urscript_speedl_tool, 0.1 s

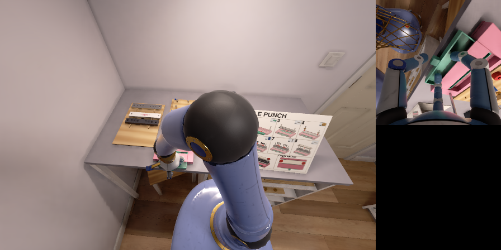R -77 676 273, 1 99 13, 9 -13 99, 53, tips 0 -32 147, 32 17 147, -31 17 147. Base. Head 5 52. Camera 703, 0 78 62, 100 0 0

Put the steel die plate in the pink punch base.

speedl(in_tool([0.000, 0.001, -0.029, -0.86, -0.02, 0.00]), a=5)
rq_move(166)
set_thumb([0.000, 0.000, 0.000])
set_index([-0.015, -0.004, -0.006])
set_middle([0.024, -0.012, -0.004])
set_base([0.000, 0.000, 0.00])
set_head([0.00, 0.00])
